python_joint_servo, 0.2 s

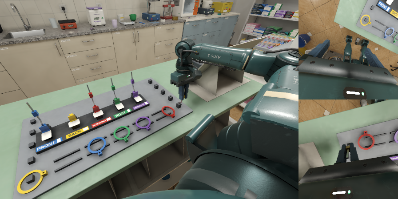R joints 118 91 -119 102 -87 98 -157, 328 -492 89, -17 3 -98, 19 98 -1, 12. L joints 125 52 -95 114 119 -102 64, 363 206 285, 0 0 -100, 0 -100 0, 110. Torso joints 368. Base. Head -43 40. Camera 91 -58 465, 56 -52 -64, -68 -73 0
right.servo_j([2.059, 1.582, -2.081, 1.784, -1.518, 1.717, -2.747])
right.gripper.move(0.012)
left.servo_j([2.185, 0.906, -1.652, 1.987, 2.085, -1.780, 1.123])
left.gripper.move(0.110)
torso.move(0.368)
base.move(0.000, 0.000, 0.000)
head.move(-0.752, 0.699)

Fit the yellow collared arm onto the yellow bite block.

right.servo_j([2.079, 1.579, -2.043, 1.783, -1.502, 1.772, -2.733])
right.gripper.move(0.000)
head.move(-0.749, 0.698)
